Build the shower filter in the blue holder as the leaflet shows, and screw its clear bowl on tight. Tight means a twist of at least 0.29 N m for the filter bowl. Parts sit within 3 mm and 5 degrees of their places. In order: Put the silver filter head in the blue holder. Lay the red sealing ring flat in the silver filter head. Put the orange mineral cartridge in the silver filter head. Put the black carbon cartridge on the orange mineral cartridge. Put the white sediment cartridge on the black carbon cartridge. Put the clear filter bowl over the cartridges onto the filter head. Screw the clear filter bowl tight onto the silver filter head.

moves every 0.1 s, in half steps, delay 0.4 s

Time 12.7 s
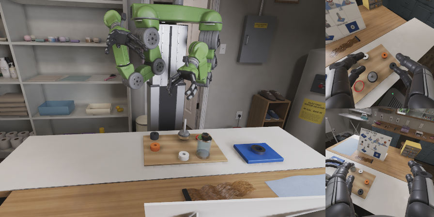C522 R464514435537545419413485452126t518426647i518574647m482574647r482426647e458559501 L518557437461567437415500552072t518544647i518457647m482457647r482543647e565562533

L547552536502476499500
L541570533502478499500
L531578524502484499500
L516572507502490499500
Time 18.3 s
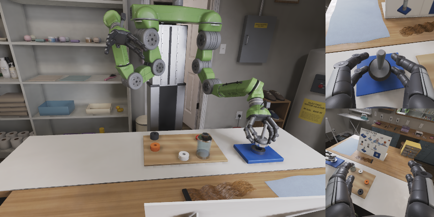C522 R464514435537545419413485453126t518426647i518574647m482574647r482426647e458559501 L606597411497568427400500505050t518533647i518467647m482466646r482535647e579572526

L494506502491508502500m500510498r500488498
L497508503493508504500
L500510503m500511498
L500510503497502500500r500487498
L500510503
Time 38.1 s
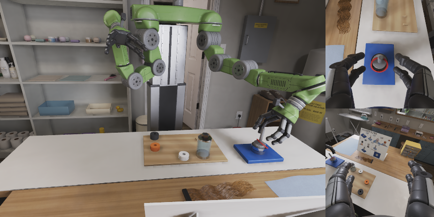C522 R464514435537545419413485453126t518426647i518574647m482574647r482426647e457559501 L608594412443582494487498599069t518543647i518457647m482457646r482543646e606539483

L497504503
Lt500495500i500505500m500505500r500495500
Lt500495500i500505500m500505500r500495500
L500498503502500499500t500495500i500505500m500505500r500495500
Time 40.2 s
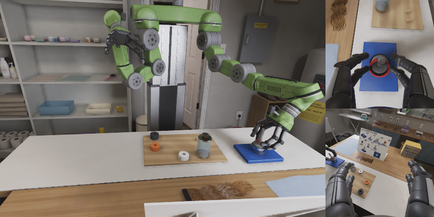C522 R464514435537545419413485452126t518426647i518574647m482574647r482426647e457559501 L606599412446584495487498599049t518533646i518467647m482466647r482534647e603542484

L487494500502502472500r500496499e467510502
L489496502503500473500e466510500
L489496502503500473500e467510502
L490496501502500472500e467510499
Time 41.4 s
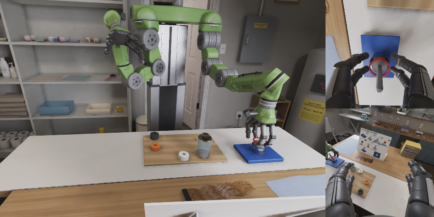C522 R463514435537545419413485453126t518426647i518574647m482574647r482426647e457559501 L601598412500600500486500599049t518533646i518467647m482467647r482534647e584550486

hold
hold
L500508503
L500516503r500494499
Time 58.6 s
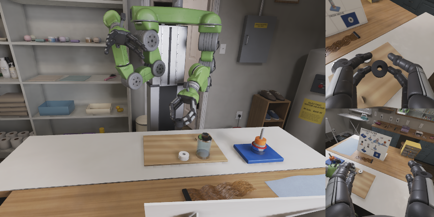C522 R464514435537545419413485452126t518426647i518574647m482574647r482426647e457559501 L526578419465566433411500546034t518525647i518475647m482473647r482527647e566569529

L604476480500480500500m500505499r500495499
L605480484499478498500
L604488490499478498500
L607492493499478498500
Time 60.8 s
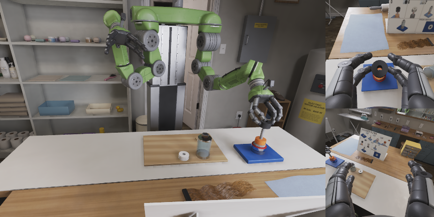C522 R464514435537545419413485452126t518426647i518574647m482574647r482426647e457559501 L606574410503566425400500496034t518525647i518475647m482474647r482526647e579565523

L500544503r500492499
L500544503
L500536503
L500526503t500503500i500497500m500505498r500495498
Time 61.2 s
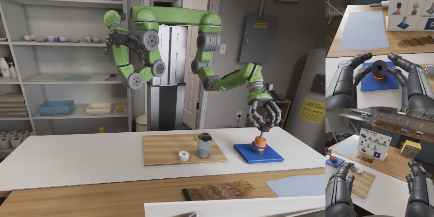C522 R464514435537545419413485452126t518426647i518574647m482574647r482426647e457559501 L605580410504566425400500496034t518525647i518475647m482474647r482526646e579567525

L500512503t500508500i500491500m500499499r500501499
L500504503500498500500t500513500i500486500m500491499r500508499
Lm500489499r500511499
Lm500489500r500511500
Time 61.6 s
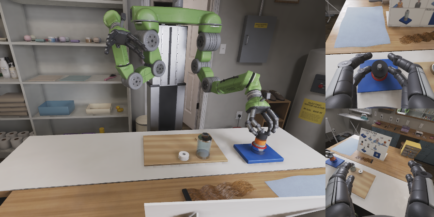C522 R464514435537545419413485452126t518426647i518574647m482574647r482426647e457559501 L605588410504566425400500496035t518526647i518475647m482474647r482526647e578570527

hold
Lm500497501
hold
hold
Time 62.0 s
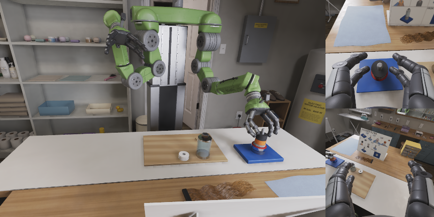C522 R464514435537545419413485453126t518426647i518574647m482574647r482426647e457559501 L605589411504566425400500495060t518538647i518462647m482464646r482535646e578570527

L500476503500502500500
L496454501500504500500
L479434494503510497500
L456426488507518496500
L435434482510528494500
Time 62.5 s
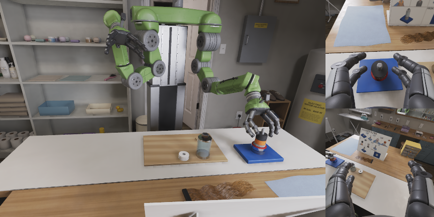C522 R464514435537545419413485452126t518426647i518574647m482574647r482426647e457559501 L605587410504566425400500495062t518539647i518461647m482461647r482539646e578569527

L421452478513534494500
L412466478515536493500
L412474480515536493500t500497500i500503500m500503500r500497500
L412484483515538493500t500496500i500505500m500505500r500495500
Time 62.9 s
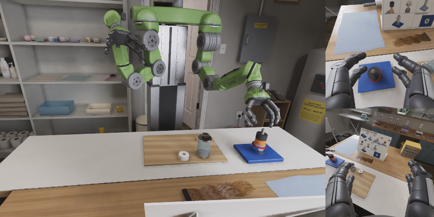C522 R464514435537545419413485453126t518426647i518574647m482574647r482426647e457559501 L595573407495570429401504511062t518539647i518461647m482461647r482539646e579563520

L412488486515538493500t500489498i500516497m500515497r500485498
L411496489515536493500t500497500i500503500m500503500r500497500
L411502492515536493500t500502500i500498500m500497500r500503500
L411508495513536494500i500493501r500507501
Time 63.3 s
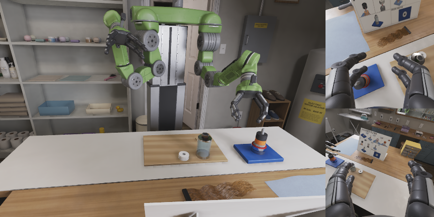C522 R464514435537545419413485453126t518426647i518574647m482574647r482426647e457559501 L578569403483577439406507534058t518537647i518463647m482463647r482537646e577555510

L409512499513536494500
L412522502513536494500
L410528503515536493500
L412542505513536491500
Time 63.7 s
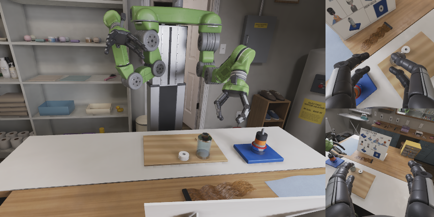C522 R464514435537545419413485453126t518426647i518574647m482574647r482426647e457559501 L559570401474584453419507558053t518535646i518466646m482466646r482534646e572549501

L413554503512536492500
L426570503512530495500
L442580500510524497500
L462578498506516498500
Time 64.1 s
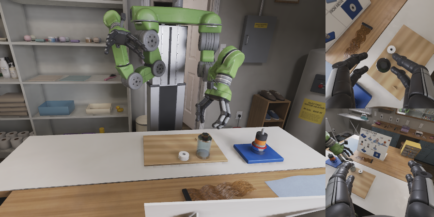C522 R464514435537545419413485453126t518426647i518574647m482574647r482426647e457559501 L539576402469590470437504578055t518536646i518465646m482464646r482536646e566544493

L477564498502510499500
L493536501
hold
hold
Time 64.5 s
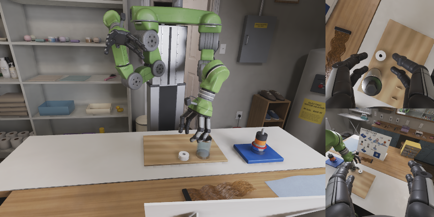C522 R463514435537545419413485453126t518426647i518574647m482574647r482426647e457559501 L526592401468593483453499588055t518536646i518464646m482464646r482536646e560545487

hold
L496512498
L490528495
L486534493
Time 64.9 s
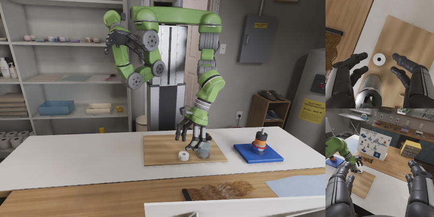C522 R464514435537545419413485453126t518426647i518574647m482574647r482426647e457559501 L525597401468593484454500589055t518536646i518464646m482464646r482536646e559546487

L486532493
L490528495499502498500
L493524498
L494518500
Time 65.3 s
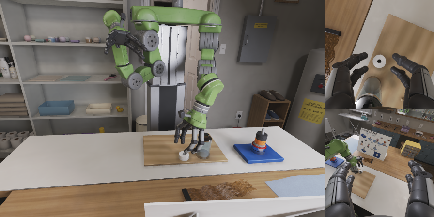C522 R463514435537545419413485453126t518426647i518574647m482574647r482426647e457559501 L523602400468593484454499589055t518536646i518464646m482464646r482536646e558547486

L496514501t500497500i500502500m500502500r500497500
L498506501498498501500t500492500i500508500m500508500r500492500
L501500502t500498500i500503500m500503500r500497500
Lt500490498i500515497m500515497r500485497
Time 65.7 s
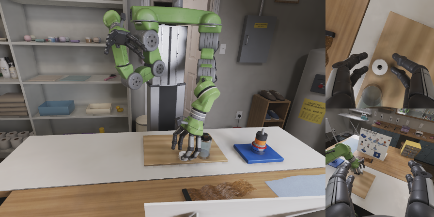C522 R463514435537545419413485453126t518426647i518574647m482574647r482426647e457559501 L521607399468593484455500589055t518536646i518464646m482464646r482536646e557548485

Lt500497500i500503500m500503500r500497500
Lt500496501i500504501m500504501r500496501
Lt500497500i500504500m500506500r500494500
L500494503t500487496i500519494m500520494r500480494
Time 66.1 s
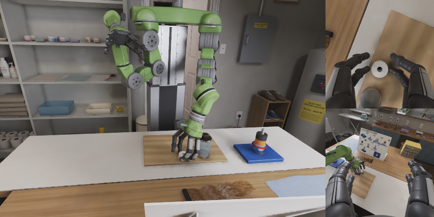C522 R464514435537545419413485452126t518426647i518574647m482574647r482426647e457559501 L521609399468593483454500589038t518528646i518474645m482473645r482527645e557549485

L500476503500498500500t500481492i500529488m500530488r500470487
L500454503t500503501i500495501m500501500r500499500
L503426503502498499500t500510504i500485505m500500501
L508406503502496499500r500500501
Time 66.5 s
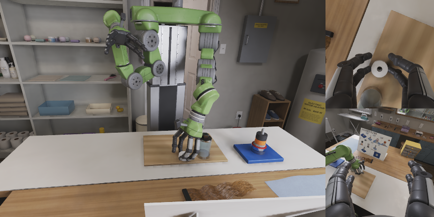C522 R463514435537545419413485452126t518426647i518574647m482574647r482426647e457559501 L520608399468593483454500589019t518519644i518484643m482474646r482525646e557549485

L525396502500490500500
L547402499500482500500m500503500
L574420497500472500500
L594440496502466499500m500503500r500497500
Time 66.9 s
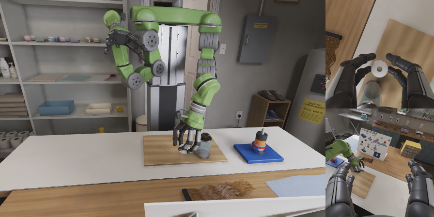C522 R463514435537545419413485452126t518426647i518574647m482574647r482426647e457559501 L521594399469593483452500588031t518524646i518478646m482473647r482527647e557543485

L604464498503462500500m500503500e539494512
L605476500501460502500m500504499r500497499e539502512
L606486504500460500500r500496499e536508514
L606488507500460497500e534506515
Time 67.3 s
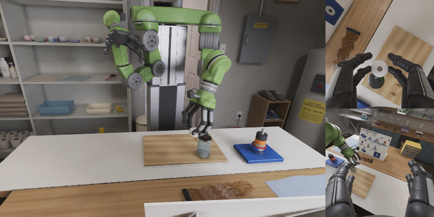C522 R463514435537545419413485452126t518426647i518574647m482574647r482426647e458559501 L535578398472593477437501578034t518525647i518475646m482473647r482527647e562537487

L604492511502460499500m500504499r500496499
L604492514500460500500
L604494517500462500500r500495498
L603494522502462499500
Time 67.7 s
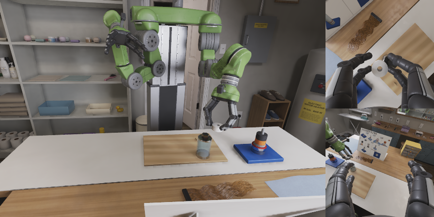C522 R464514435537545419413485452126t518426647i518574647m482574647r482426647e457559501 L557574398480593470418500557034t518525647i518475646m482474647r482527647e570539490

L603496525502460499500
L600498528499460498500m500505499
L596502529499462498500r500495499
L588506530502464499500m500505498
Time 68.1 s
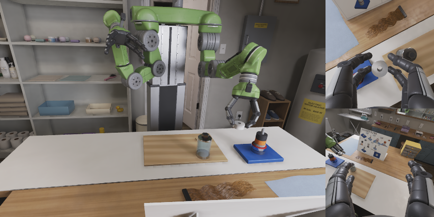C522 R464514435537545419413485452126t518426647i518574647m482574647r482426647e457559501 L579573401488593466405499531034t518525647i518475646m482474647r482526647e577539495

Re503500500 L568514524502472499500e518516511
L548520517502482499500m500506498r500494499
L525514510500490500500
hold
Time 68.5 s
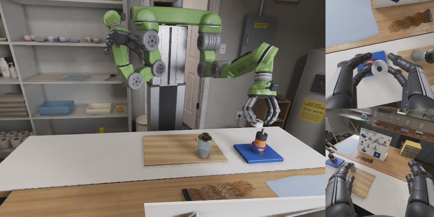C522 R464514435537545419413485452126t518426647i518574647m482574647r482426647e457559501 L599573406498593464400500504034t518525647i518475646m482474647r482526646e582540499

L500500503
hold
L500500503m500506499r500493499
L500508503499502498500
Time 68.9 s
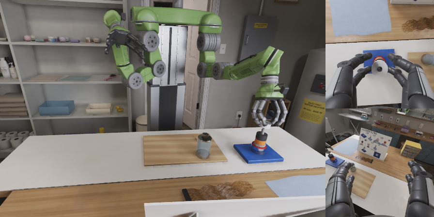C522 R464514435537545419413485452126t518426647i518574647m482574647r482426647e458559501 L606576408501593464400499495034t518525647i518475646m482474646r482526647e584543501

L498518504499504498500
L498528504m500507499
L500532503
L500530503
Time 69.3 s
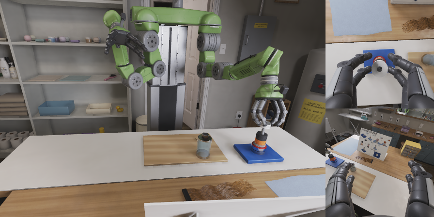C522 R464514435537545419413485452126t518426647i518574647m482574647r482426647e458559501 L606578408502593464400500496034t518525647i518475646m482474647r482526647e584543501

L500522503499500498500t500503500i500497501m500504499r500496499
L501510502t500509500i500491500m500498499r500502499
L500504503500498500500t500513500i500487500m500491499r500510499
Li500489500m500489499r500512499
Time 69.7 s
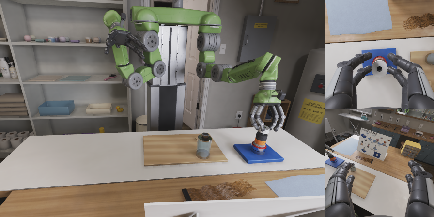C522 R464514435537545419413485452126t518426647i518574647m482574647r482426647e458559501 L605583409501593464400500496034t518525647i518475646m482474647r482526647e584547502

L500500503500500500500m500489500r500511500
L501498502500502500500
Lm500497501
L500498503
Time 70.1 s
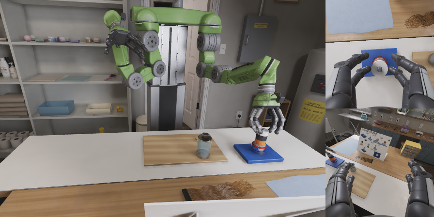C522 R464514435537545419413485452126t518426647i518574647m482574647r482426647e458559501 L605585409502593464400501495057t518537647i518464647m482467646r482533646e583548503

hold
L498496501
L494480502497502500500
L484462503496502501500
L457452502489506502500
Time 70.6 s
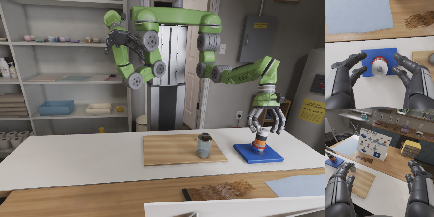C522 R464514435537545419413485452126t518426647i518574647m482574647r482426647e458559501 L605585409502593464400501496061t518539647i518462647m482461647r482539646e583548503

L428456501483510502500t500503500i500497500m500498500r500502501
L403468504479514503500t500505500i500495500m500496500r500504501
L392480506475516505500r500504500
L392490509473518505500
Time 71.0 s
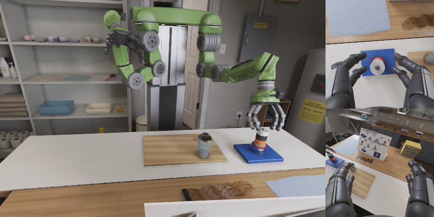C522 R464514435537545419413485452126t518426647i518574647m482574647r482426647e458559501 L601579408501592460400500499061t518539647i518462647m482461647r482539646e582546504

L391494511473518505500
L391496517473518505500
L392500521473518505500
L396512520475518505500
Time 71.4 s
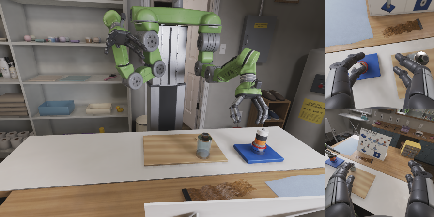C522 R463514435537545419413485453126t518426647i518574647m482574647r482426647e458559501 L579574409494583445400499510070t518543647i518457647m482458647r482543647e575552513

L405522515477516504500
L431536506483512504500
L461542497487508503500
L484530493
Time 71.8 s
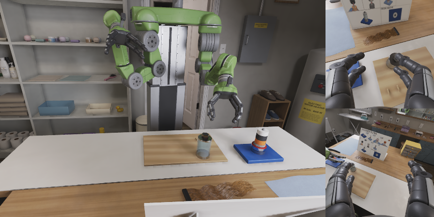C522 R464514435537545419413485452126t518426647i518574647m482574647r482426647e458559501 L556574412484571432402500522070t518543647i518457647m482457647r482543647e570559525

hold
hold
hold
hold
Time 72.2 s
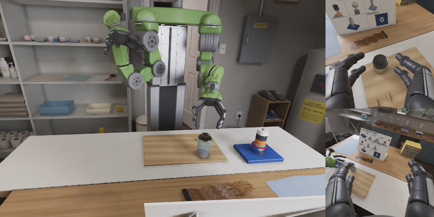C522 R464514435537545419413485452126t518426647i518574647m482574647r482426647e458559501 L546581411479565427404501528070t518543647i518457647m482457647r482543647e568565530

hold
L499516496
L497532487
L494544481
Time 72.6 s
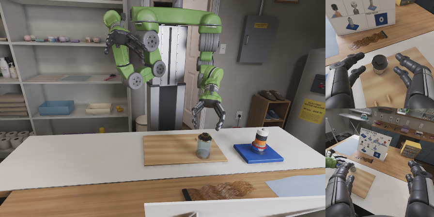C522 R464514435537545419413485453126t518426647i518574647m482574647r482426647e458559501 L546581411479564426404500528070t518543647i518457647m482457647r482543647e568565530

L493544480500502500500
L493544482
L495538485
L497532490
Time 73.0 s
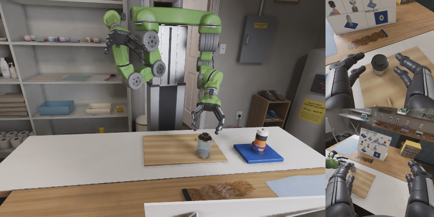C522 R464514435537545419413485453126t518426647i518574647m482574647r482426647e458559501 L545587408479564427404500528070t518543647i518457647m482457647r482543647e568566528

L498526491
L498520494
L500516497t500497500i500503500m500503500r500497500
Lt500492500i500508500m500508500r500492500
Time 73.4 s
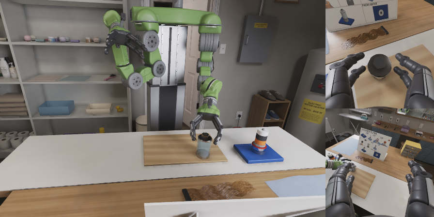C522 R464514435537545419413485453126t518426647i518574647m482574647r482426647e458559501 L544595404478565427404500529070t518543647i518457647m482457647r482543647e568568526

L501500502t500495500i500503500m500503500r500496500
Lt500493499i500511499m500511499r500489499
Lt500498500i500502500m500502500r500498500
Lt500495500i500505500m500505500r500495500
